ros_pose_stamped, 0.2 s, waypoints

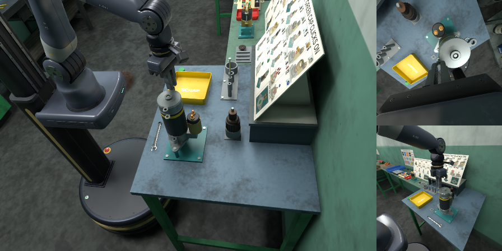R 465 -69 255, -1 -1 -100, -34 -94 1, 10. Base. Camera 705 -664 793, -22 61 -76, 97 18 -14
pose: {position: {x: 0.4652, y: -0.0690, z: 0.2552}, orientation: {x: 0.985, y: -0.171, z: -0.003, w: 0.004}}
gripper: {position: 0.0096}
base: {forward: 0.0000, left: 0.0000, turn_left: 0.000}

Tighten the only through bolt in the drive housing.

pose: {position: {x: 0.4660, y: -0.0683, z: 0.2559}, orientation: {x: 0.921, y: -0.389, z: 0.001, w: 0.003}}
gripper: {position: 0.0000}
base: {forward: -0.0001, left: 0.0002, turn_left: 0.000}
